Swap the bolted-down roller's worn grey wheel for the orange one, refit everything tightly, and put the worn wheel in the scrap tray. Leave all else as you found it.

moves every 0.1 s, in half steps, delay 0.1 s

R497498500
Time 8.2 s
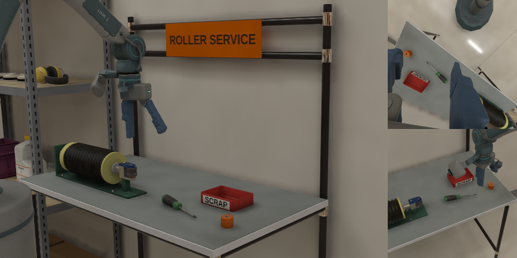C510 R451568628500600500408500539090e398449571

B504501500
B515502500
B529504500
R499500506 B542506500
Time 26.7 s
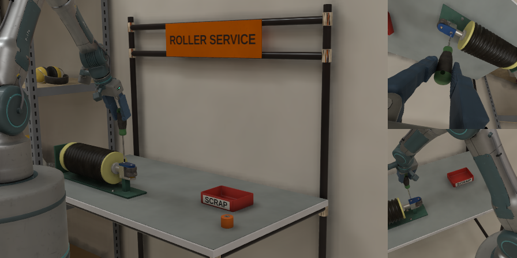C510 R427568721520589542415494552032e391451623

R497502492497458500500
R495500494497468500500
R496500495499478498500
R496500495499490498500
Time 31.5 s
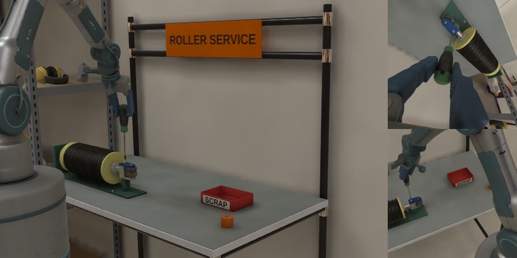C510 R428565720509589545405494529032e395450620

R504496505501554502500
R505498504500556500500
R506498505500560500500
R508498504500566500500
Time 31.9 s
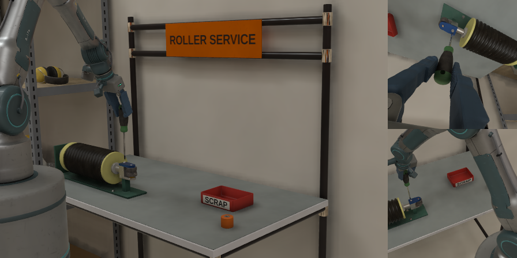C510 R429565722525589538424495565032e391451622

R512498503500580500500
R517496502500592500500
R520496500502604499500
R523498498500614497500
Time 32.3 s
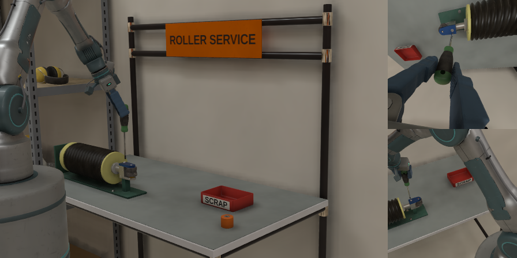C510 R432565723542589516475495597032e388456631

R522498493499618498500
R522498489500618500500
R518498484500612500500
R514498482499602498500
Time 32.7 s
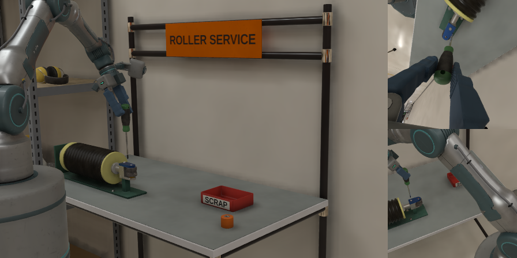C510 R436565722540589479556494582032e391470646

R508498484499576498500
R504498489500550500500
R500498493500524500500
R501498494500508500500
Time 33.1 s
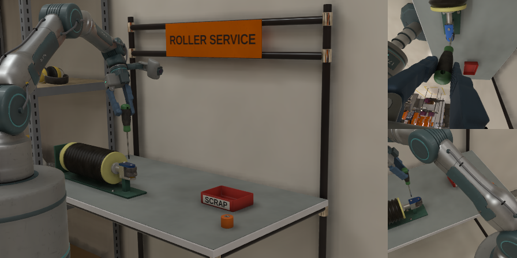C510 R438565720525589462589494545032e397482654

hold
hold
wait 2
R486500498500500503500
R475504496498502504500
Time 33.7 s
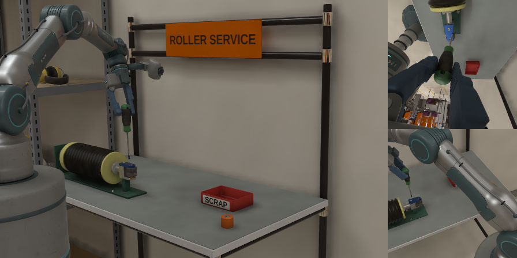C510 R437565720524589462589494544032e398483655

R479510496
R492512496498498501500
R496510495498482501500
R495506494500464500500
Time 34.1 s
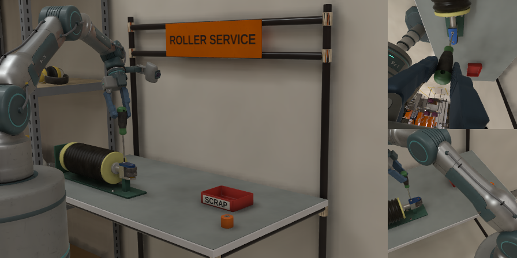C510 R434567720523589460589497545032e397484656

R491504494501436502500
R489504498500412503500
R488504501497398502500
R487504502497396502500
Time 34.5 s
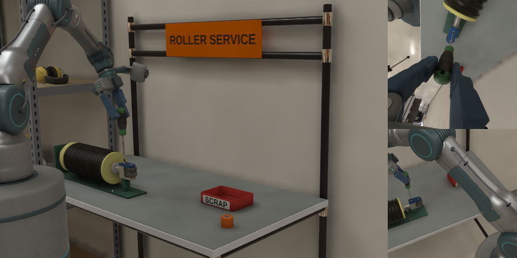C510 R433568720538589474563495578032e391474649

R486506501498396504500
R486506501498394504500
R486506498497394502500
R485506496497398502500
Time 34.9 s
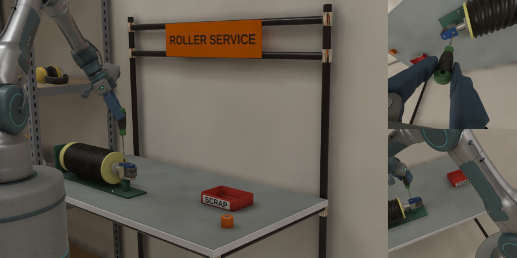C510 R430568721545588513480495598032e387460636

R486506495496408501500
R491504494496420501500
R494504495498432501500
R495504494498442501500
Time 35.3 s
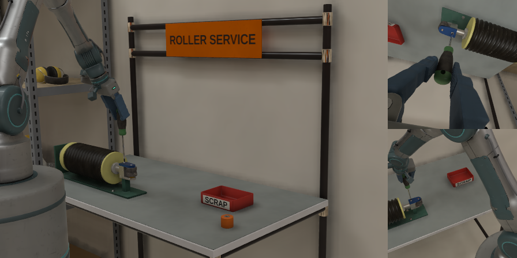C510 R427568721528589537425497566032e389453625

R495504494499448498500
R497504492499452498500
R500504493497452500500
R503504490497450500500
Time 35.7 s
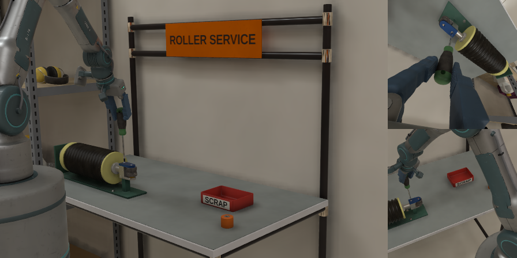C510 R426568720512588545406497533032e392451621

R503504490497446500500
R504504489496436498500
R504504489496426498500
R504504489499416498500
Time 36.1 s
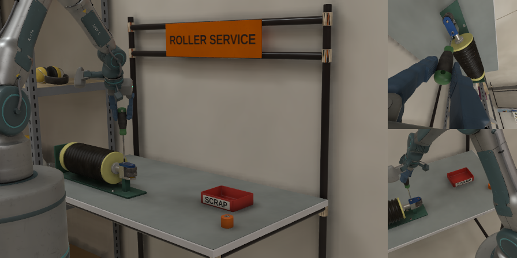C510 R426568719492589546401496490032e398452621

R507504490499404498500
R507504490499396498500
R508504491498394497500
R508504491499394496500
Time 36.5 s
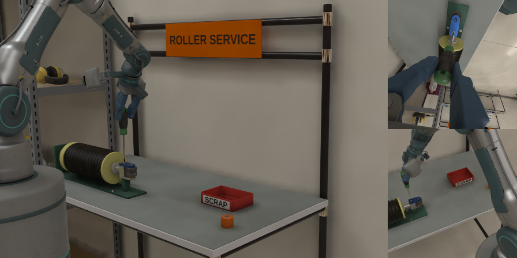C510 R427568717463588529431496427032e408459627

R510504493502394496500
R512504496502394496500
R513504498502394496500
R512504499503400498500
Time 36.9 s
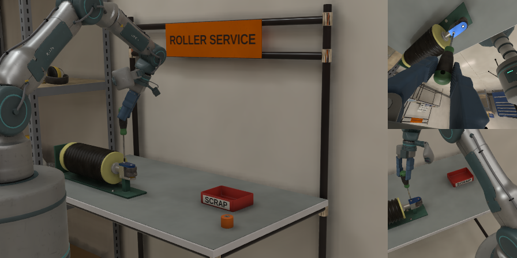C510 R430568715453588496502496400032e415473639

R509504498503406498500
R508504497503424498500
R505502494502448499500
R504502492502472499500
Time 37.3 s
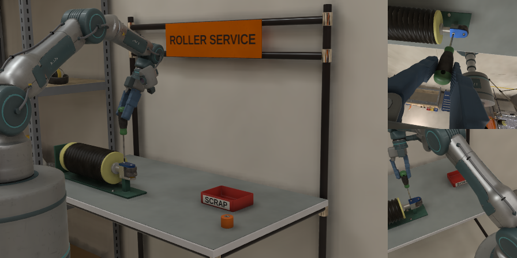C510 R432568715464589471559497419032e415487650

R501502492
hold
hold
hold
R499494496496504498500
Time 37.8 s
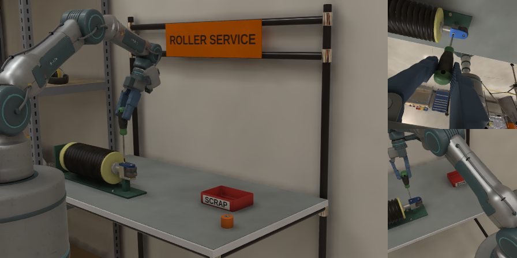C510 R433568715466589469565499424032e414487651

R498486494498512497500
R494482492499542498500
R490482490500576500500
R487488492501600502500
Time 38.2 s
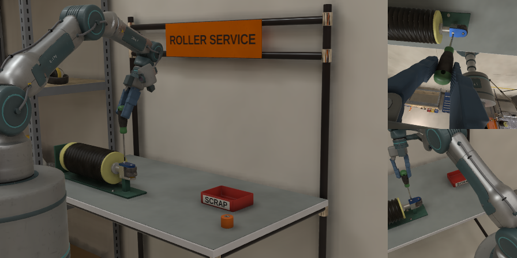C510 R432566715462589476548497412032e414484649

R485492496501614502500
R484494502501620502500
R484494505501620502500
R487494510500618500500
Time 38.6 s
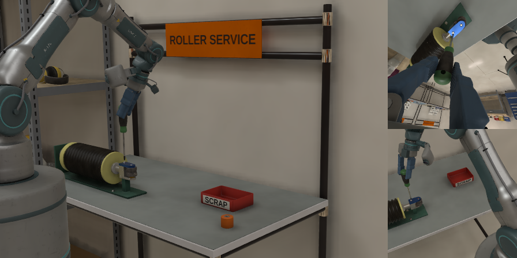C510 R429565715456589512468497405032e413468635

R490496513500618500500
R492496513501616502500
R497494512501612502500
R498494511503594500500
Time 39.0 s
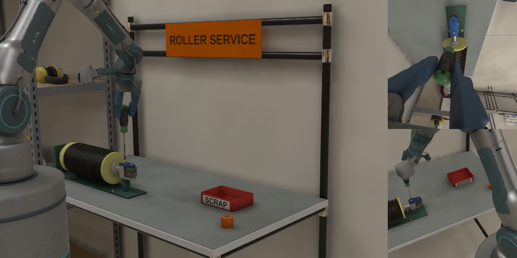C510 R427565717476589539412497453032e404455623

R500494510502576499500
R502496509502564499500
R502494509503558500500
R500494507501554502500
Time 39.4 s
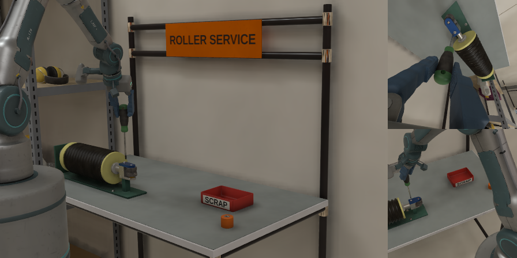C510 R428565720505589545402497517032e396451620

R502496506501552502500
R504498505501554502500
R505498504500558500500
R506496505500562500500
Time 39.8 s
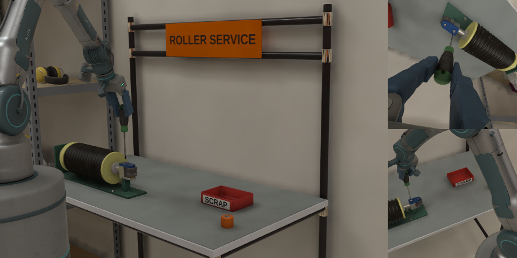C510 R429565721522589540416497554032e392451621

R508496504500570500500
R514498502500586500500
R518498501502600499500
R520498500500610497500
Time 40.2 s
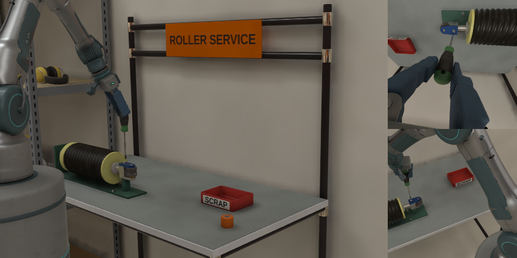C510 R431565722539590521458497591032e389454628

R522498496499616498500
R521498492500620500500
R520498487502620499500
R515498484499612498500
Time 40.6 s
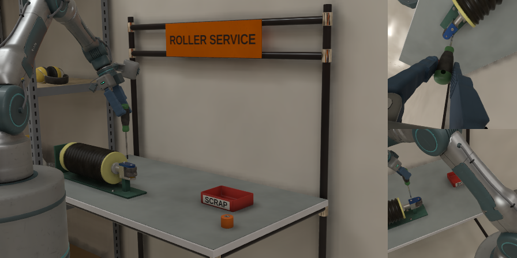C510 R435565722542589484541497591032e390467644

R510498483499600498500
R506498485500574500500
R503498488500546500500
R501496492498522501500
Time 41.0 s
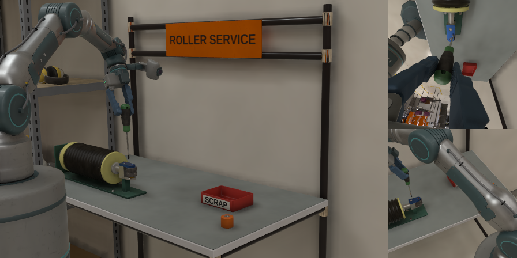C510 R437565720525589462587497549032e397482654

R499498496
hold
hold
hold
R488502497501500502500
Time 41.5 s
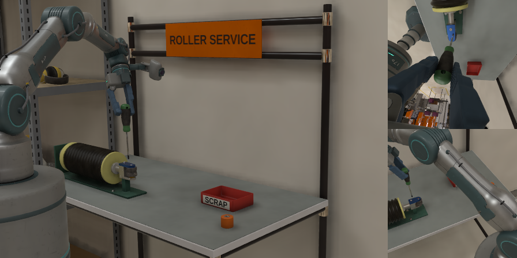C510 R437565719522589460590497544032e398484655

R478506497502500503500
R482510496
R492510496501498502500
R496510495500482503500
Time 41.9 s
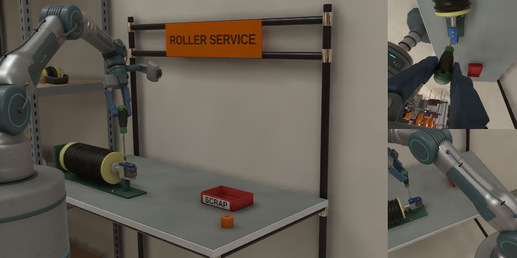C510 R434566719521590461590498544032e397483655

R494508492498460501500
R491506494500430500500
R489504498501404502500
R487506502498392501500
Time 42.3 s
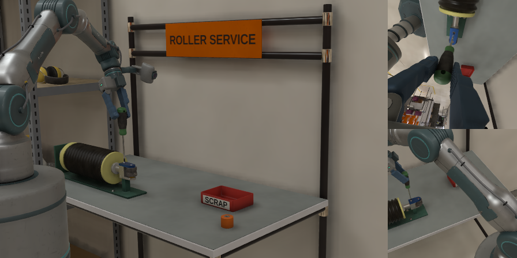C510 R433568719532589469574497567032e393477652

R486506505497388502500
R485506504495388504500
R486508501495388504500
R485508496497388502500
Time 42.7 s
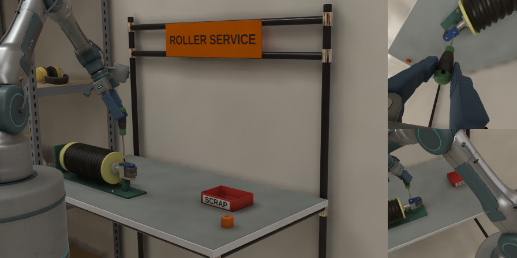C510 R431568721546589501503497600032e387462639

R484506495497392502500
R487506492497408502500
R491506494496424501500
R491506494497434500500
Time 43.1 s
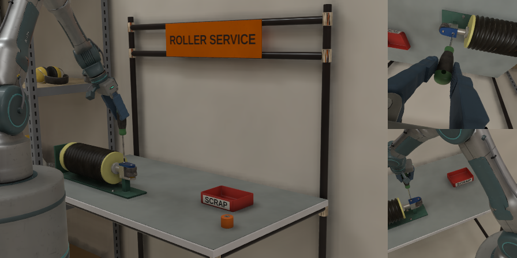C510 R428568721533589532433498574031e389453626

R494504495497442500500
R497504492499446498500
R498504491499448498500
R499504488499448498500
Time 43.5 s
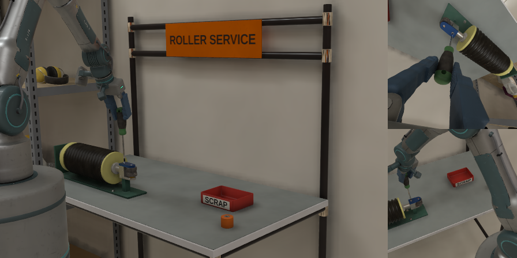C510 R426568721516589542407499537031e392451622

R502504489497444500500
R502504489496438498500
R503504488496428498500
R503504488497412500500
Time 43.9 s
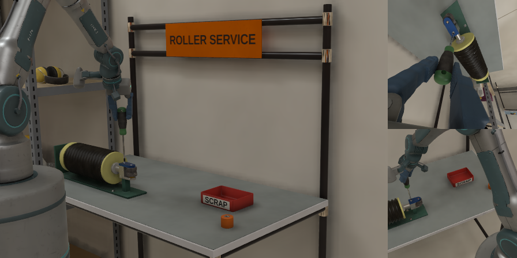C510 R426568719497589545400498497031e397452621

R505504486499398498500
R508504487499392498500
R509504488499390496500
R510504490499388496500
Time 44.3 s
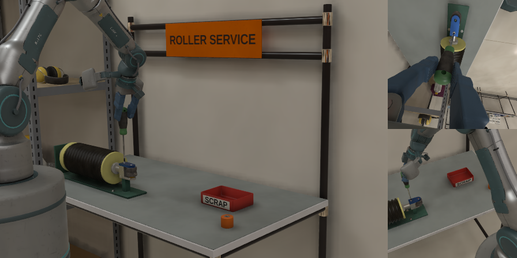C510 R427568717468589533426498432031e407459626

R511506492502388496500
R514506495502388496500
R514506495502390496500
R513506498502396496500
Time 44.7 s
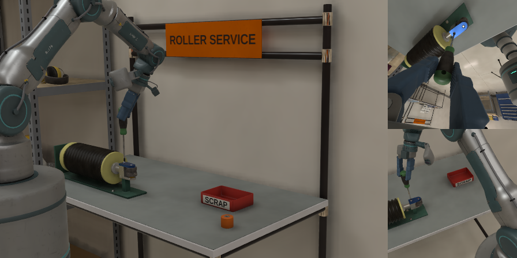C510 R430568715454589499499498400031e415473639

R510504497502410496500
R507504492503434498500
R503504490503460498500
R503504490500482497500
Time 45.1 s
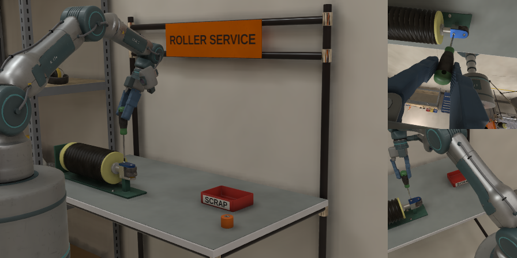C510 R432568715464589473559499419031e415485649

hold
hold
R499494496496504498500
R498486494498512497500
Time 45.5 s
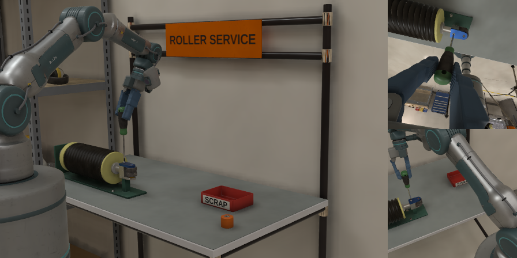C510 R433568715466590471565501424031e414485650

R494482492499540498500
R488484491500572500500
R487488492501598502500
R486492498501612502500
